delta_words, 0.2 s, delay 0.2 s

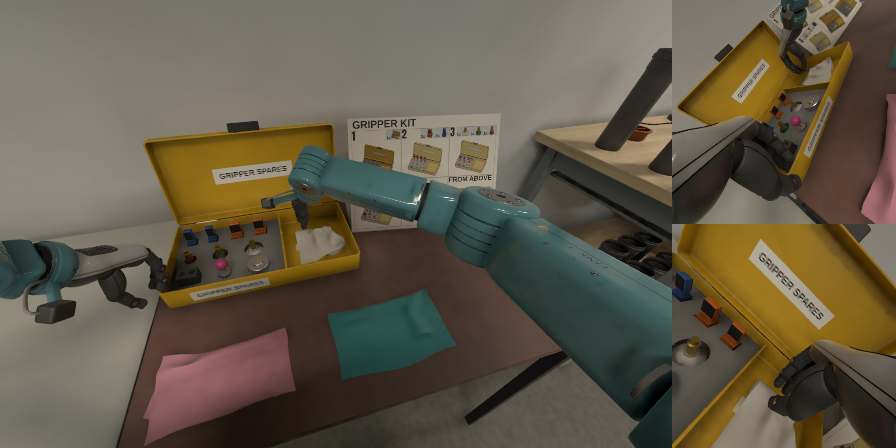R -83 420 490, 0 100 0, -26 0 96, 12, tips 15 33 124, 21 60 125, 4 60 125. L -328 388 259, 1 100 0, -25 0 -97, 20, tips 15 -29 124, 21 -65 126, 4 -64 125. Base. Head -14 41. Camera 500, 0 66 75, 100 0 0

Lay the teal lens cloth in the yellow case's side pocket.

R right 40 up 31 near 43 ccw 12 open 2t500498500i500502500m500501500 L right 1 open 1t500501500i500500500m500500501 B500500500 E499500
